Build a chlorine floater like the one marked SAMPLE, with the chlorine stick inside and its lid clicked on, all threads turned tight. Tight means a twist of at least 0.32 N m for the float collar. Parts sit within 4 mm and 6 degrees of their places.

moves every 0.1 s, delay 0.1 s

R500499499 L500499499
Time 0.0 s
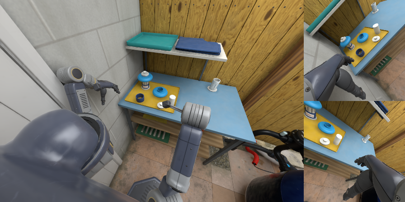C546 R543610317500600500554500584096t515488623i521606624m504606625r487607622l472604602e509613243 L438605359500600500446500416096t515512623i521394624m504394625r487393622l472396602e427618299

B502498502
B507492508
B515484517
B522477525
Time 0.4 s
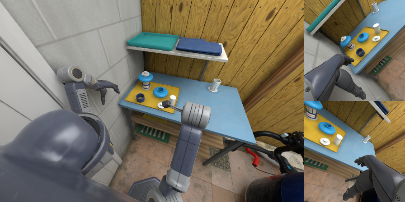C546 R543610317501600500554500584096t515488623i521606624m504606625r487607622l472604602e510612243 L439605359501600500446500416096t515512623i521394624m504394625r487393622l472396602e428617300

R505501499 B529470532
B535465539
B540460545
B544457548
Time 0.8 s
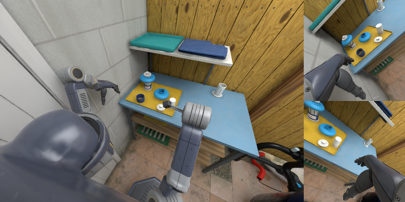C546 R543610317500600500554500584096t515488623i521606624m504606625r487607622l472604602e510613244 L439605359500600500446500416096t515512623i521394624m504394625r487393622l472396602e428618300

L500500499 B546454551
B548453553
B548453553
B547454551
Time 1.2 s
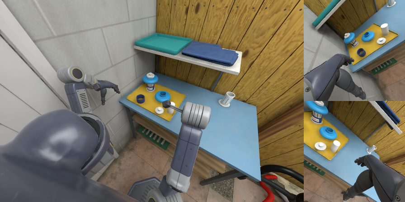C546 R543610317500600500554500584096t515488623i521606624m504606625r487607622l472604602e506613243 L439605359500600500446500416096t515512623i521394624m504394625r487393622l472396602e425618300

B544456549
B540460545
B535465540
B530470533
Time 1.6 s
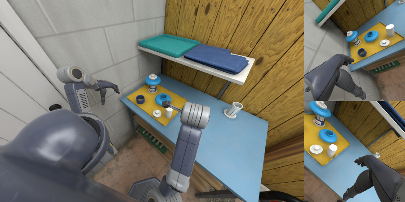C546 R542610317500600499554500584096t515488623i521606624m504606625r487607622l472604602e506612243 L438605359500600500446500416096t515512623i521394624m504394625r487393622l472396602e425618299

B524476526
B516483519
B509490511
hold
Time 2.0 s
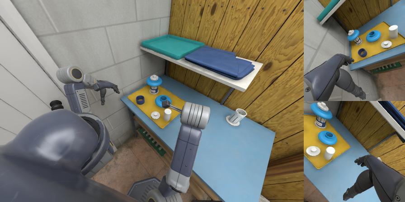C546 R542610317500600499554501584096t515488623i521606624m504606625r487607622l472604602e507612243 L438605359500600500446500416096t515512623i521394624m504394625r487393622l472396602e426618299

hold
hold
hold
hold
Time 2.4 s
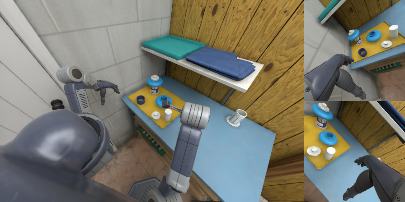C546 R543610317500600500554500584096t515488623i521606624m504606625r487607622l472604602e510613243 L438605359500600500446500416096t515512623i521394624m504394625r487393622l472396602e428618299

hold
hold
hold
R513502498505503502500t500503501i500497501m500497500r500497500l500498501 L507505507500497500500t500497501i500503501m500503500r500503500l500502501e498501496
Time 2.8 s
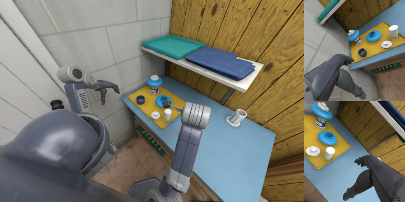C546 R543610317500600500554500584096t515488623i521606624m504606625r487607622l472604602e509613243 L438605359500600500446500416096t515512623i521394624m504394625r487393622l472396602e427618299

R528505499509506505500t500505501i500495501m500495500r500495500l500497502 L517512517500495500500t500496501i500505501m500505500r500505500l500503502e496501493
R542508499513508508500m500495500r500495500 L525519524500493500500t500495501m500505500r500505500e500503496
R549510499516510509500t500505500i500496500m500495500r500495500 L530522530501491500500t500495500i500505500m500505500r500505500e509505501
R552510499518512509500t500505501i500497500m500499500r500497500l500497502 L532524533501490500500t500496501i500502500m500501500r500504500l500504502
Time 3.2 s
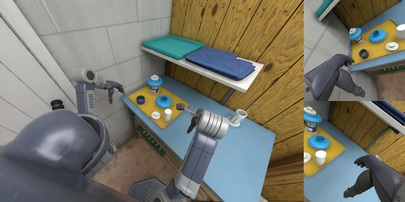C546 R556613318492599515562493578093t515493624i521600625m504601625r488601622l472602604e513616242 L446611367500600499454499411093t515507624i521400625m504399625r488398622l472398604e427618297

R552510499518512509500t500513502i500493501m500497500 L532524533501489500500t500485502i500508501m500504500
R552511498518511510500t499500500i500499500m500499500 L531525532501489500500t500495501i500503501m500502500
R552511498518511510500t500497499i500501500e516511493 L531525532501490500500t500488501i500506501m500504500
R552511499518512509500 L532524533501490500500t500507498i500497499m500501500
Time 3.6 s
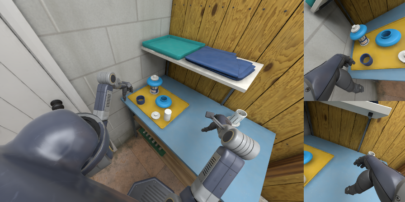C546 R575617319484591539574485565080t515501626i521595626m504599625r488599622l472599605e522623238 L458621380500600499466500406078t515497626i521406626m504402625r488402622l472402606e433620301

R551511500518512509500 L532524533501490500500
R551512501518512510500 L530525531501489500500m500499500
R550513502518512510500 L527524528501489500500
R549515503518512509500 L520521520501492500500t500501500
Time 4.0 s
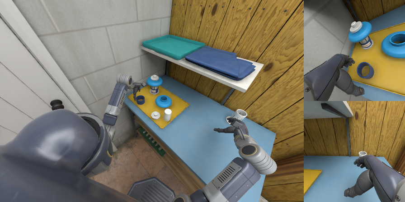C546 R600622320482572567588482544088t515496624i521598626m504599625r488599622l472599605e528626236 L473633396500600499483499401085t515503624i521403625m504403625r488402622l472402606e440619307

R548516505518512509500e512499511 L512518512501496500500
R548517506517511509500e514496516 L505512504
R547517509517511509500 L502506500500499500500
R546519511516511509500 L501502499
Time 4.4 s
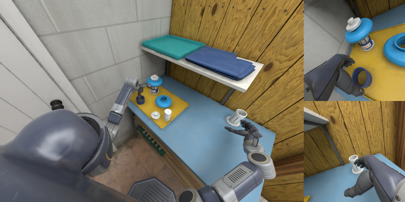C546 R622628323486550586596486524088t515496624i521598626m504599625r488599622l472599605e534626240 L477640401500600500488500401086t515504624i521403625m504403625r488402622l472402606e444619309

R544520514516510508500
R543520515515510508500
R540519515514509507500e528490522
R531515513511507506500
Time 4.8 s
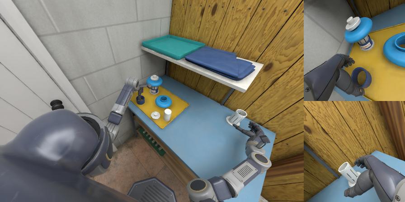C546 R642636329496527596600495506088t515496624i521598626m504599625r488599622l472599605e544624247 L477641401500600500489500401086t515504624i521403625m504403625r488402622l472402606e444619309

R521510511508505504500
R511505508505503502500
R505502504
R501500501501500500500
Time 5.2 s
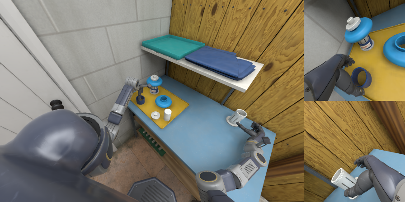C546 R650640333501516599600500499088t515496624i521598626m504599625r488599622l472599605e553620253 L477641401500600500489500401086t515504624i521403625m504403625r488402622l472402606e444619309

hold
hold
R499499500
hold
R499498499
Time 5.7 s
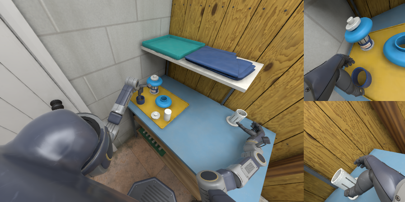C546 R651640333501516599600500499088t515496624i521598626m504599625r488599622l472599605e553620254 L477641401500600500489500401086t515504624i521403625m504403625r488402622l472402606e444619309

L500498498
hold
hold
hold
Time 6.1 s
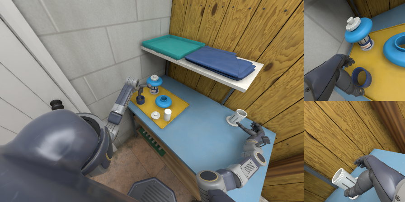C546 R651640333501516599600500499088t515496624i521598626m504599625r488599622l472599605e553620254 L477640401500600500489500401086t515504624i521403625m504403625r488402622l472402606e444619309

R497501509501501500500 L499508497501500500500
R494503520503501500500 L498516497t500495500i500505500m500504500r500504500
R495505525504500500500 L498518497t500487500i500513500m500512500r500512500l501507503
R498504523504500500500t500505500i500497500m500496500r500496500l500499501 L499514498t500487500i500513500m500512500r500512500
